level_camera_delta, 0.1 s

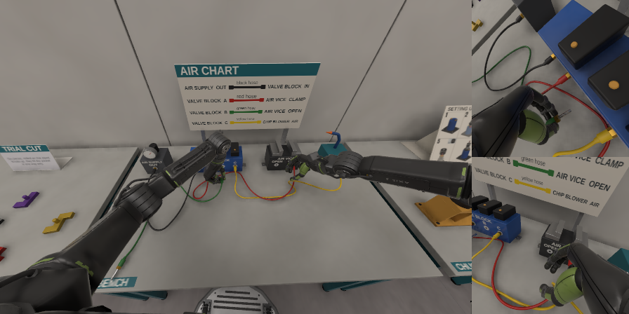R 229 510 413, -42 91 -1, -3 -1 100, 28, tips 15 25 124, 24 68 125, 7 68 125, -10 40 66, -22 39 59. L -68 574 439, 43 90 2, 90 -43 4, 8, tips 15 -35 124, 23 -58 126, 5 -58 125, -10 -43 56, -22 -42 51. Base. Camera 628, 0 70 71, 100 0 0

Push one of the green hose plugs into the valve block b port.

R500500500500500500499t500500500m500501500r500500500l500500500 L499501523501500500492t505473488i497515495m500513493r500500500l500500500 B500500500
